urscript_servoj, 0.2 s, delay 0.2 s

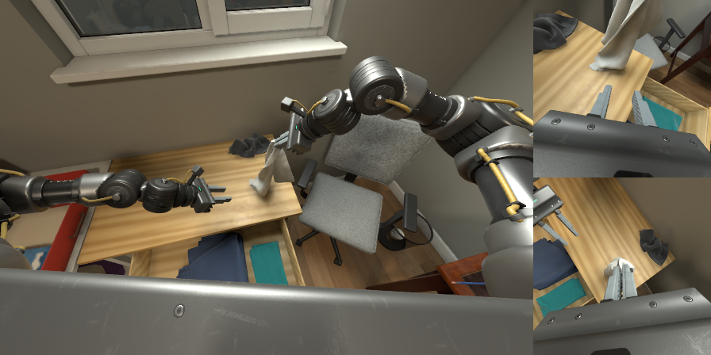R joints 83 26 -73 114 -68 -17 81, 536 -13 499, 32 57 -76, 94 -11 32, 4. L joints 63 60 -97 131 -18 -29 73, 434 168 342, 43 -61 -66, -82 -57 0, 37. Torso joints 828. Base. Head 3 54. Camera 123 4 889, 58 3 -81, 5 -100 0
servoj([1.4536, 0.4568, -1.2706, 1.9810, -1.1796, -0.2885, 1.4191]) # right
rq_move(246) # right
servoj([1.0961, 1.0475, -1.6994, 2.2892, -0.3184, -0.4994, 1.2755]) # left
rq_move(170) # left
set_torso([0.828])
set_base([0.000, 0.000, 0.0000])
set_head([0.0517, 0.9485])

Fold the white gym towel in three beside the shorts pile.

servoj([1.4733, 0.4873, -1.2471, 2.0133, -1.1758, -0.1381, 1.1721]) # right
rq_move(251) # right
set_base([0.000, 0.000, -0.0003])
set_head([0.0491, 0.9496])
